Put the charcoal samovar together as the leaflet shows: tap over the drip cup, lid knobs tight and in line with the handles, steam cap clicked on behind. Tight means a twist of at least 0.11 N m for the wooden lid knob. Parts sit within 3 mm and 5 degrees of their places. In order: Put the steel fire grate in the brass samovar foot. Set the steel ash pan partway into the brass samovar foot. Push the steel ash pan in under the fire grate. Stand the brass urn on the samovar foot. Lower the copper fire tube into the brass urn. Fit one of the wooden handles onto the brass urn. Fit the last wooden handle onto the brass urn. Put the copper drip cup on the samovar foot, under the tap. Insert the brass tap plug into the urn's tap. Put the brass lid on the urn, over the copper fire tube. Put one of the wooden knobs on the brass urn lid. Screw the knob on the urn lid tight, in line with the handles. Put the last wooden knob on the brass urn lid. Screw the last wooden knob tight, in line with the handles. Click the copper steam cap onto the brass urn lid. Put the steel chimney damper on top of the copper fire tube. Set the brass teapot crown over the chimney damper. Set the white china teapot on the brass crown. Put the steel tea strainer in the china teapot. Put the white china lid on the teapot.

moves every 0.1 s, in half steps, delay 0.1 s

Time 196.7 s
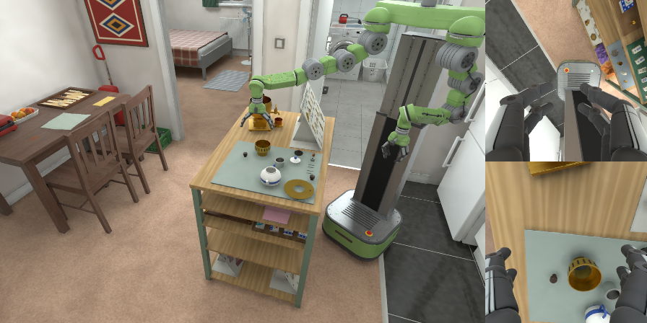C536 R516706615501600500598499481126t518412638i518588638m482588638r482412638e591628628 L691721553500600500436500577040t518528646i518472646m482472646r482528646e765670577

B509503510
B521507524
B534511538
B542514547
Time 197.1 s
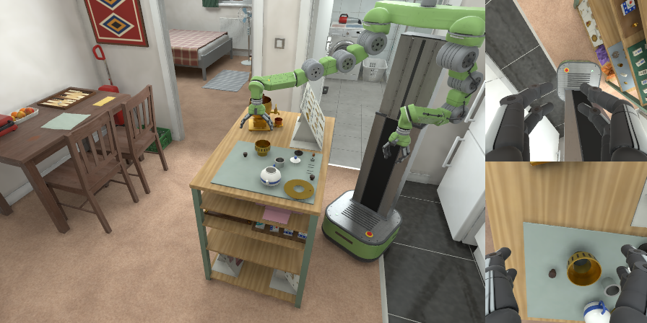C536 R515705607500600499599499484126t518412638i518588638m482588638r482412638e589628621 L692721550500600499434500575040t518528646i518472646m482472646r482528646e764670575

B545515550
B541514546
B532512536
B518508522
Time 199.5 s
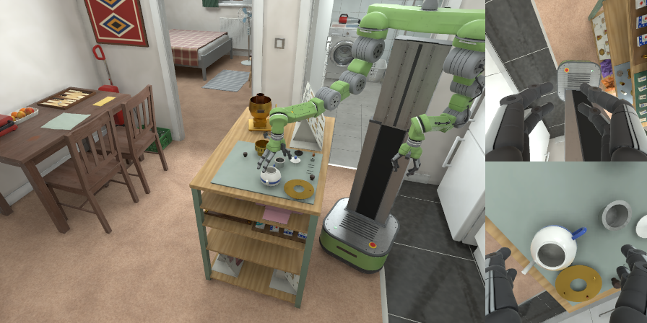C536 R539715529498600500572502570126t518412638i518588638m482588638r482412638e606649574 L692721526500600500422500562040t518528646i518472646m482472646r482528646e760670565

R583532438500440498500
R582534440500442498500
R574532448500448498500
R562528455500456500500
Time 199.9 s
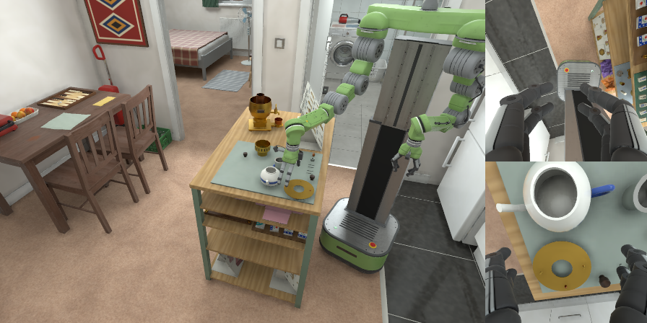C536 R553721518499600500541501591126t518412638i518588638m482588638r482412638e612651571 L692721525500600500422500562040t518528646i518472646m482472646r482528646e760670565

R547520466500466500500
R534514477498476500500
R519506488498488500500
hold
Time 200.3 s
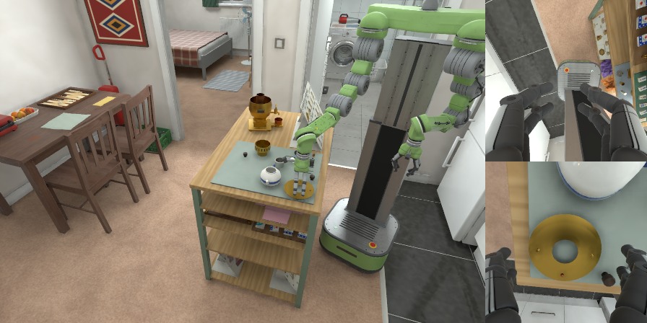C536 R563726509499600500515500599126t518412638i518588638m482588638r482412638e616653567 L692721526500600500422500562040t518528646i518472646m482472646r482528646e760670565

hold
hold
hold
R501520502
R501540504500502500500t500504503i500498502m500497502r500503502
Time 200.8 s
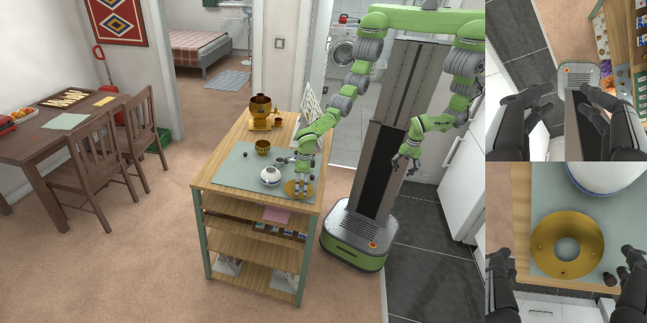C536 R563727509499600499515501599126t518412638i518588638m482588638r482412638e616653567 L692721526500600500422500562040t518528646i518472646m482472646r482528646e760670565

R503548505t500509507i500492506m500491506r500508506
R503536503t500513508i500488508m500488508r500512508
R503520503t500513506i500487507m500488507r500512507
R503506503t500511503i500486504m500487504r500514504
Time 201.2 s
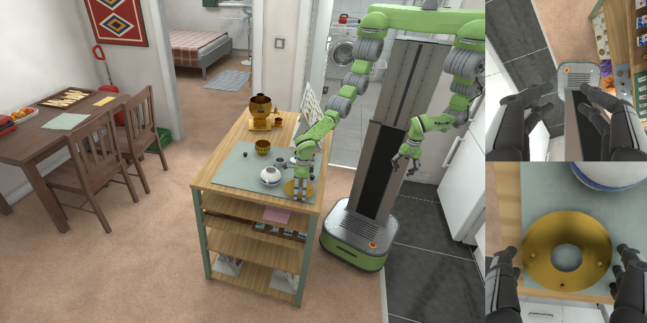C536 R563735509500600500515500599126t518423645i518580644m482580644r482420644e615654566 L692721526500600500422500562040t518528646i518472646m482472646r482528646e760670565

Rt500497498i500486503m500494502r500514502
Rt500494497i500501499m500499500r500510501
Rt500506502i500489505m500486506r500512505
Rt500519505i500471508m500468508r500529508
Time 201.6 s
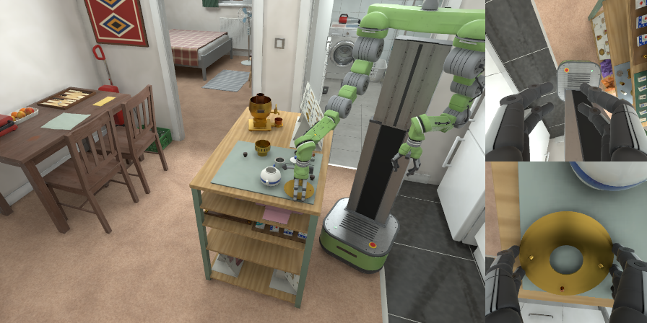C536 R563735509499600500516500599126t519421644i518577644m482578644r482426644e615654566 L692721526500600500422500562040t518528646i518472646m482472646r482528646e760670565

Rt500527507i500455508m500453508r500543508
Rr500544507
Rr500544506
Rt499524505
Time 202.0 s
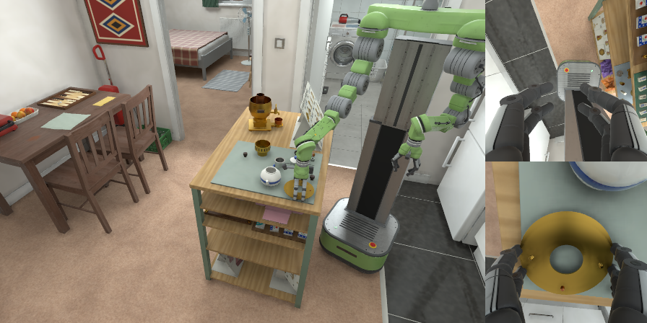C536 R563735509499600500516500599126t519427646i518574646m482575646r482426646e615654566 L692721526500600500422500562040t518528646i518472646m482472646r482528646e760670565

hold
hold
R506486510500502500500
R507464522500508500500
R506440545500522502500
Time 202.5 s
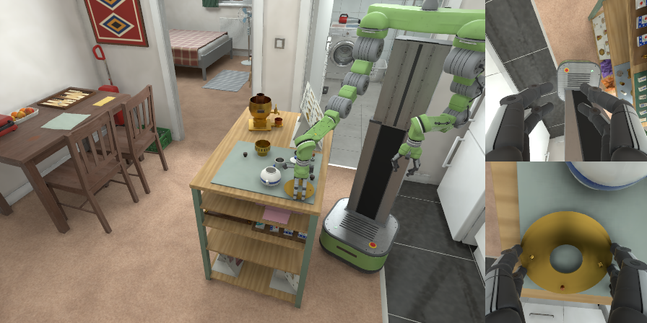C536 R563734510500600500517500598126t519426646i518574646m482575646r482426646e615654566 L692721525500600500422500562040t518528646i518472646m482472646r482528646e760670565

R506430569500534502500
R503430589500544502500
R497438600500550502500
R488446602500552500500
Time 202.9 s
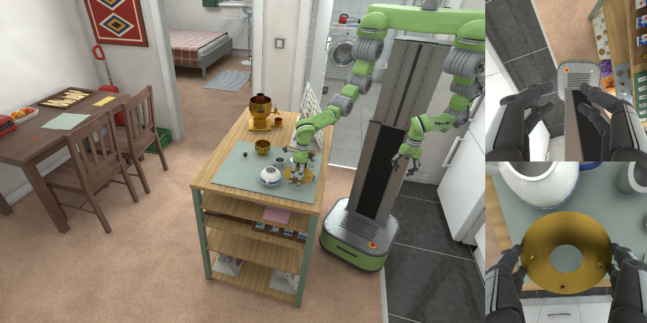C536 R563721525498600499541502591126t519426646i518574646m482574646r482426646e621657578 L692721526500600500422500562040t518528646i518472646m482472646r482528646e760670565

R482454603500552498500
R476456601502552500500
R476458601502552500500t498524505i501459506m501458506r501544506e496486534 L502502499e488508489
R477458604502552500500 Le488508489
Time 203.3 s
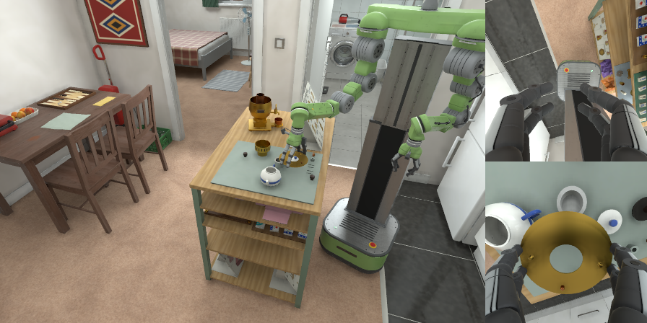C536 R559712545497600499571503570126t519426646i518574646m482574646r482426646e625658589 L692721526500600500422500562040t518528646i518472646m482472646r482528646e760670565

R477458605500552500500
R477458605500550500500
R475458605502550500500
R475458605502552500500
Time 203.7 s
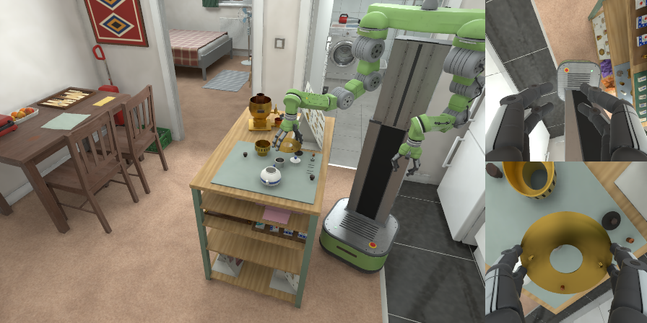C536 R553704567497600499591503540126t519426646i518574646m482575646r482426646e627656596 L692721526500600500422500562040t518528646i518472646m482472646r482528646e760670565

R475460603500552500500
R475458605500552500500
R475458605502552500500
R475458605502552500500i501460506m501458506r501544506
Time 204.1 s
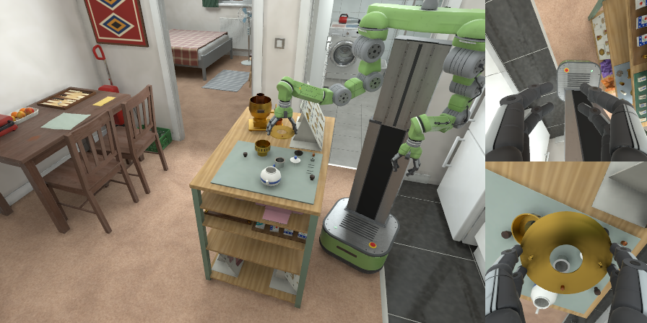C536 R547697588497600500600503505126t519426646i518574646m482575646r482426646e625653602 L692721526500600500422500562040t518528646i518472646m482472646r482528646e760670565

R475458603502552500500
R475458603502552500500
R477458604502550500500
R477458605501550502500
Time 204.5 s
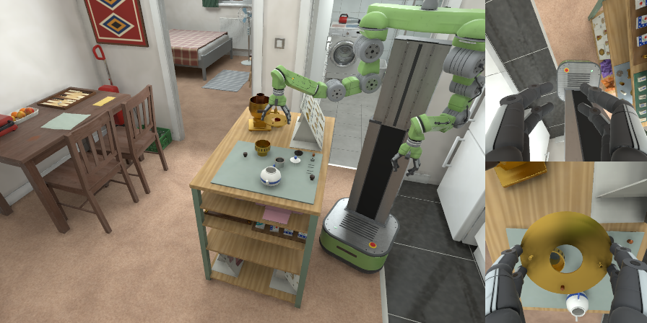C536 R541689609498600501595503468126t519426646i518574646m482575646r482426646e620649607 L692721526500600500422500562040t518528646i518472646m482472646r482528646e760670565

R477460604501550502500t498525505i501460506m501458506r501545506
R477460604500552500500i501460506m501458506r501545506
R477462604500552500500i501460506m501458506r501544506
R477464605502550500500i501460506m501458506r501544506e442466544
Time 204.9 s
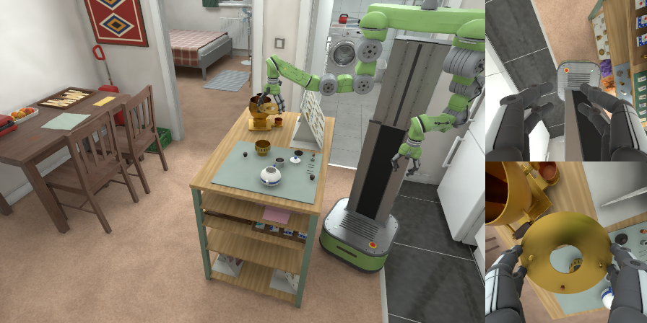C536 R536682630498600502577502436126t519426646i518574646m482575646r482426646e612644615 L692721526500600500422500562040t518528646i518472646m482472646r482528646e760670565

R477466604501550502500i501460506m501458506r501544506e446460547 Le489506487
R477468604500550502500i501460506m501458506r501544506
R477476605500550502500i501460506m501458506r501544506
R477484605500548502500i501460506m501458506r501544506
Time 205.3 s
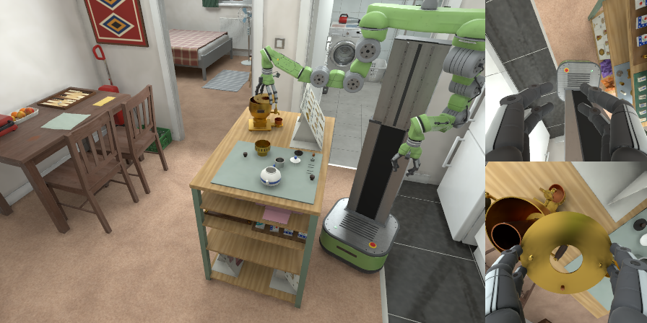C536 R529675655499600502546502411126t519426646i518574646m482575646r482426646e601635628 L692721526500600500422500562040t518528646i518472646m482472646r482528646e760670565

R480494600498544501500i501460506m501458506r501544506
R483502587498538501500i501460506m501458506r501544506
R488508569500530502500i501460506m501458506r501544506
R494514542500518502500i501460506m501458506r501544506
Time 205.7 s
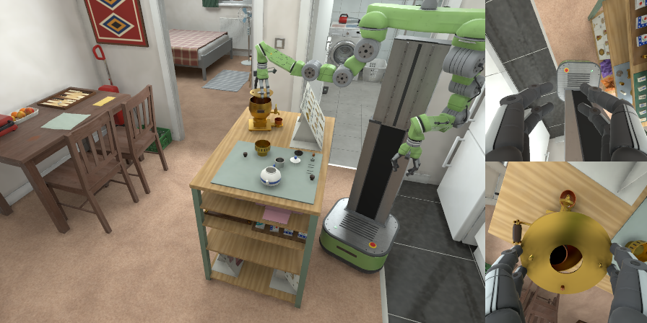C536 R524676674500600500519499402126t519426646i518574646m482575646r482426646e593631639 L692721526500600500422500562040t518528646i518472646m482472646r482528646e760670565

R500516518500510502500i501460506m501458506r501544506
R505510503i501460506m501458506r501544506
Ri501460506m501458506r501544506
R507498498i501460506m501458506r501544506
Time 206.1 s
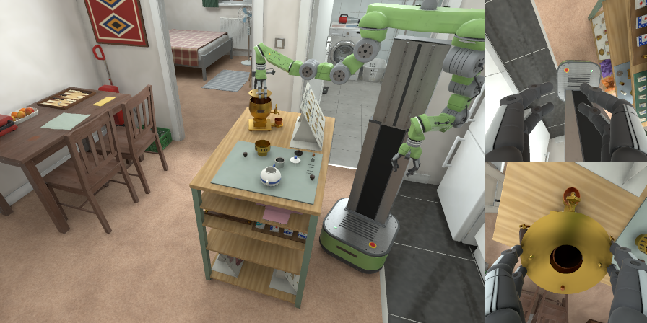C536 R524679676500600499514499401126t519426646i518574646m482575646r482426646e592632641 L692721526500600500422500562040t518528646i518472646m482472646r482528646e760670565

Ri501460506m501458506r501544506
Ri501460506m501458506r501544506
Ri501460506m501458506r501544506
Ri501460506m501458506r501544506
Ri501460506m501458506r501544506
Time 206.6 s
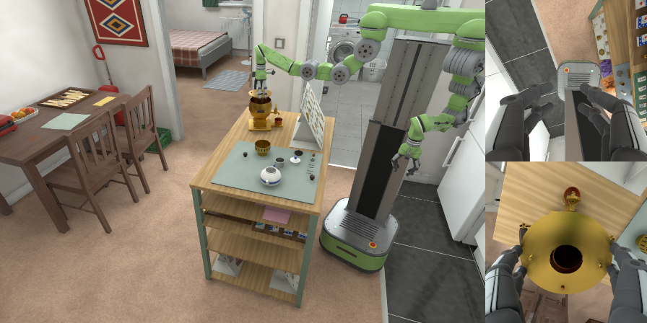C536 R523679676500600499515499401126t519426646i518574646m482575646r482426646e592632641 L692721526500600500422500562040t518528646i518472646m482472646r482528646e760670565

Ri501460506m501458506r501544506
R509496496502502500500i501460506m501458506r501544506
R510496494502506500500i501460506m501458506r501544506
R509500496i501460506m501458506r501544506
Ri501460506m501458506r501544506
R506500499i501460506m501458506r501544506
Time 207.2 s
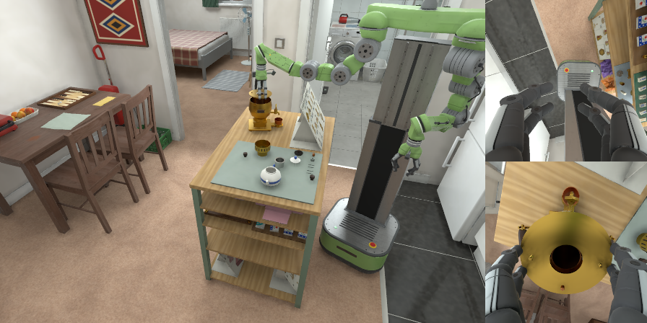C536 R524679676500600500512500401126t519426646i518574646m482575646r482426646e593633640 L692721526500600500422500562040t518528646i518472646m482472646r482528646e760670565

R506498499i501460506m501458506r501544506
Ri501460506m501458506r501544506
Ri501460506m501458506r501544506
Ri501461506m501458506r501544506
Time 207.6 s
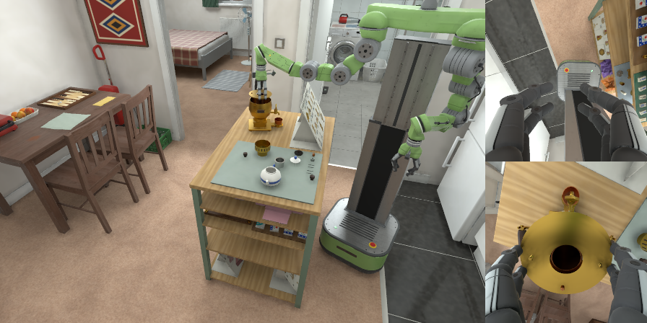C536 R524680676500600500512500401126t519426646i518574646m482575646r482426646e593633640 L692721526500600500422500562040t518528646i518472646m482472646r482528646e760670565

Ri501461506m501458506r501544506
Ri501461506m501458506r501544506
Ri501461506m501458506r501544506
Ri501461506m501458506r501544506
Ri501461506m501458506r501544506
R509494498i501461506m501458506r501544506
R509494496i501461506m501458506r501544506
Ri501461506m501458506r501544506
Ri501461506m501458506r501544506
Ri502461506m502458506r502544506
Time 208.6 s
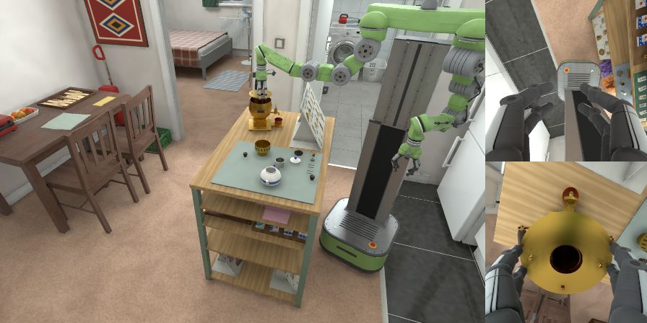C536 R524680675500600500512500401126t519426646i518574646m482575646r482426646e593634640 L692721526500600500422500562040t518528646i518472646m482472646r482528646e760670565

Ri502461506m502458506r502544506
Ri502461506m502458506r502544506
R508498500i502461506m502458506r502544506
R508500500i502461506m502458506r502544506
R508504500i502461506m502458506r502544506
R506506499i502461506m502458506r502544506
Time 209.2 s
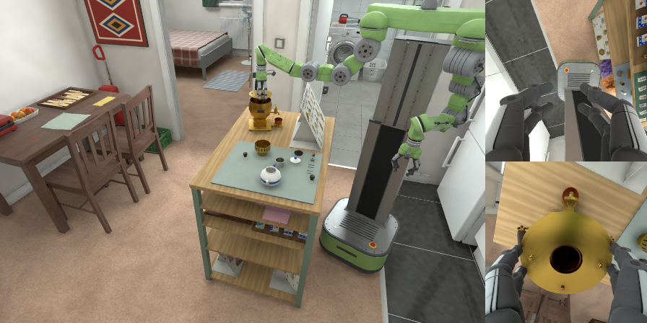C536 R524680675500600500512500401126t519426646i518574646m482575646r482426646e593634640 L692721526500600500422500562040t518528646i518472646m482472646r482528646e760670565

R506506499i502461506m502458506r502544506
R506504499i502461506m502458506r502544506
Ri502461506m502458506r502545506
Rt499526505i502461506m502458506r502545506
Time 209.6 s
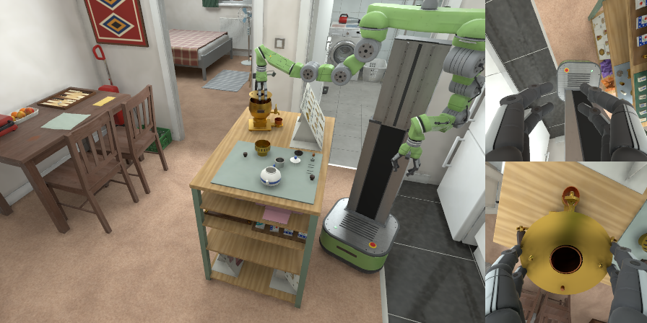C536 R524681676499600501512501401126t519426646i518574646m482575646r482426646e593634640 L692721526500600500422500562040t518528646i518472646m482472646r482528646e760670565

Ri502461506m502458506r502544506
Ri502461506m502458506r502544506
Ri502461506m502458506r502545506
R507500498i502461506m502458506r502545506
Ri502461506m502458506r502545506
Ri502461506m502458506r502544506
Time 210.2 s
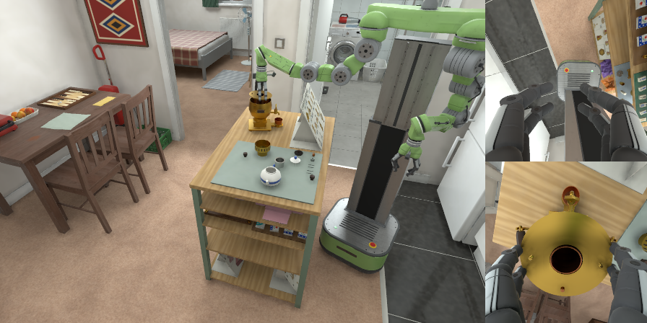C536 R524681676499600500512501401126t519426646i518574646m482575646r482426646e593635640 L692721526500600500422500562040t518528646i518472646m482472646r482528646e760670565

R506498499i502461506m502458506r502544506 Le489520485
R506490499i502461506m502458506r502544506
R506488499t498526505i502461506m502458506r502545506
R504488499501500496500i502461506m502458506r502545506
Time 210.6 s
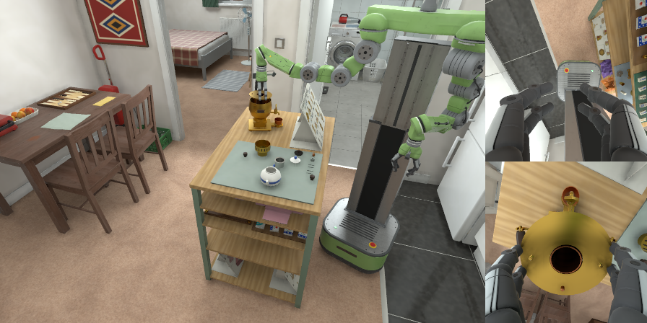C536 R524681675499600500512500401126t519426646i518574646m482575646r482426646e593635640 L692721526500600500422500562040t518528646i518472646m482472646r482528646e759672565

R506492499501500494500i502461506m502458506r502544506
R506492499501500494500i502461506m502458506r502544506
R506500499501500494500i502461506m502458506r502544505
R506506499i502461506m502458506r502544505
